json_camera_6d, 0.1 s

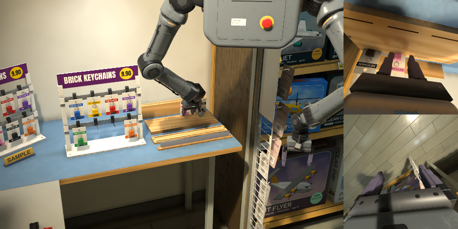R 538 211 1758, 2 90 43, -99 -6 16, 94. L 86 -12 2176, -18 47 86, -95 15 -27, 41. Base. Camera 992, -1 -90 -44
{"right": {"position": [0.538, 0.211, 1.758], "rotation": [-0.167, 0.431, -0.887, -0.986, -0.059, 0.157], "gripper": 0.094}, "left": {"position": [0.086, -0.012, 2.176], "rotation": [0.256, 0.870, -0.421, -0.950, 0.146, -0.275], "gripper": 0.041}, "base": [0.000, 0.000, 0.000]}

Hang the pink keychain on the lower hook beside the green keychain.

{"right": {"position": [0.538, 0.212, 1.758], "rotation": [-0.168, 0.430, -0.887, -0.986, -0.060, 0.157], "gripper": 0.094}, "left": {"position": [0.090, -0.012, 2.187], "rotation": [0.255, 0.870, -0.423, -0.951, 0.147, -0.273], "gripper": 0.041}, "base": [0.000, 0.000, 0.000]}
